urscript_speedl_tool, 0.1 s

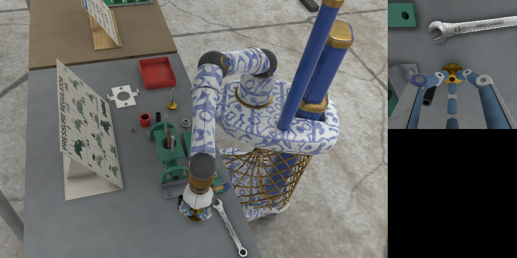R 74 1016 528, 0 100 0, -24 0 -97, 16, tips 0 -17 146, 14 8 146, -14 8 146. Base. Camera 1063, 5 76 65, 100 -7 0

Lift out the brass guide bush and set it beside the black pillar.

speedl(in_tool([-0.001, 0.002, 0.054, 0.00, 0.00, 0.00]), a=5)
rq_move(251)
set_thumb([0.000, 0.000, 0.000])
set_index([0.000, 0.000, 0.000])
set_middle([0.000, 0.000, 0.000])
set_base([0.000, 0.000, 0.00])
